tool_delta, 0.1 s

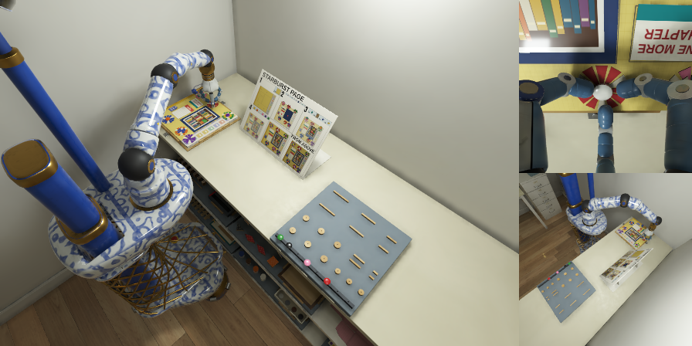R -247 959 1216, 0 100 0, -23 0 97, 28, tips 0 -23 133, 19 11 133, -18 11 133. Base. Camera 983, 0 79 62, 100 0 0

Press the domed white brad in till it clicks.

R500498493500500500489t500506500i495497500m505497500 B500500500
